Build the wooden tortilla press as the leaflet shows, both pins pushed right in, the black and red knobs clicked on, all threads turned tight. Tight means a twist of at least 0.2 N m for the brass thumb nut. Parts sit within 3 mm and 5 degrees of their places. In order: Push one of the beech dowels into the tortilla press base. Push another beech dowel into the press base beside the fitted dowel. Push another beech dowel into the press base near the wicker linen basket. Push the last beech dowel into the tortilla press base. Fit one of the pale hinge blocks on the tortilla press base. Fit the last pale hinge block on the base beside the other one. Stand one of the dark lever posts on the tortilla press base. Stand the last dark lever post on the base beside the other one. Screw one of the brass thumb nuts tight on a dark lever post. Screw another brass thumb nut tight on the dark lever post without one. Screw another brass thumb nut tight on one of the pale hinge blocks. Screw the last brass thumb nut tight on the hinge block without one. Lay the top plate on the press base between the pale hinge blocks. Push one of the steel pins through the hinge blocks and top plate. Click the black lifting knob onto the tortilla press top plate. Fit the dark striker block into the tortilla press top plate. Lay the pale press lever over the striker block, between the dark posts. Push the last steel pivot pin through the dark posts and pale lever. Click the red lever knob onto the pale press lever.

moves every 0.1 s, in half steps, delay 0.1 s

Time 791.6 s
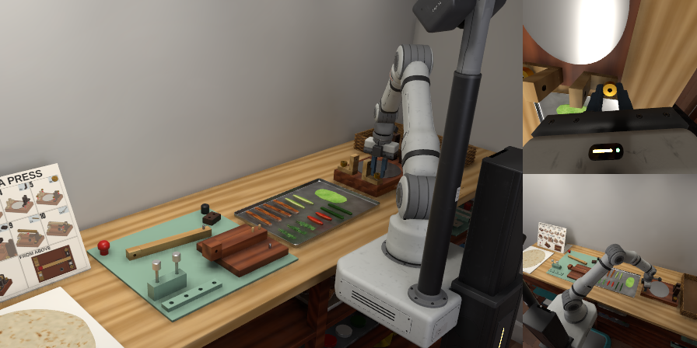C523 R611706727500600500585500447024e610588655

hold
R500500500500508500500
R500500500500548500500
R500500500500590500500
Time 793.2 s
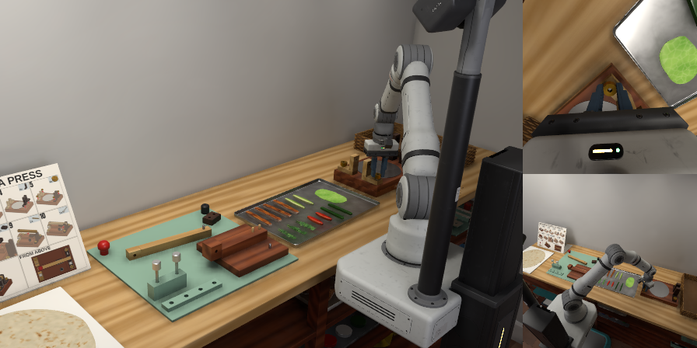C523 R611706727500600500400500498023e610588655

R500500500500614502500
R500500500500614502500
R500500500500612502500
R500500500502612502500
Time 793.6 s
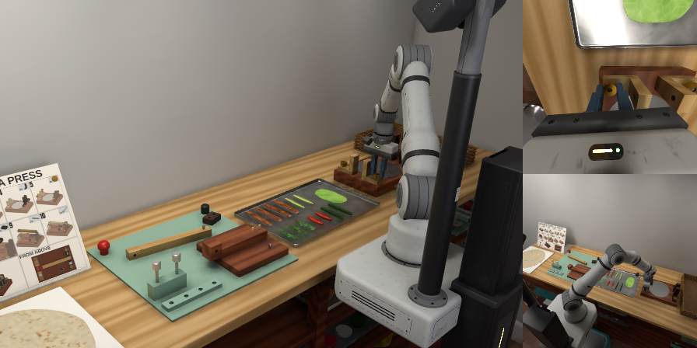C523 R611706727500600500432500573023e610588656

R500500500502614500500
R500500500500614500500
R500500500500612502500
R500500500502612500500
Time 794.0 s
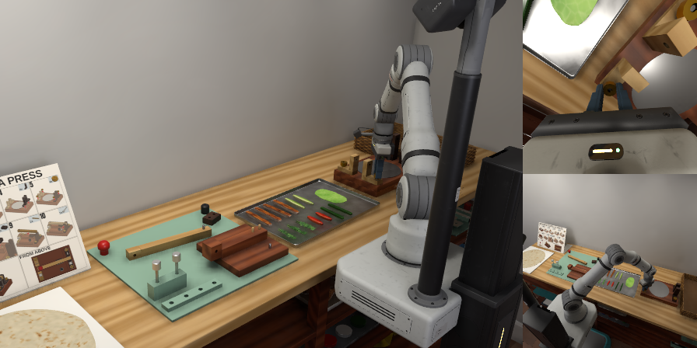C523 R611706727500600500510500599023e610588656

R500500500500614500500
R500500500500614502500
R500500500502612500500
R500500500500604500500
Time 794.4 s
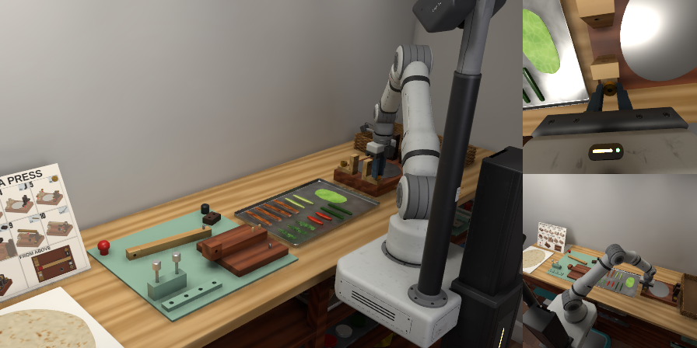C523 R611706727500600500581500558023e610588656

R500500500500566500500
R500500500500524500500
hold
hold
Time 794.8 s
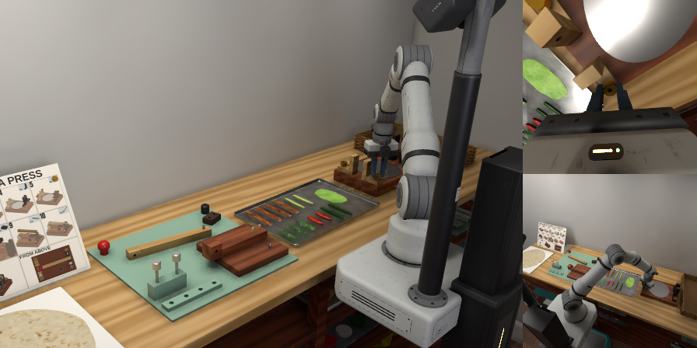C523 R611706727500600500597500522023e610588656

R500500500500500500510
hold
hold
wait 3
R500500500500474500500
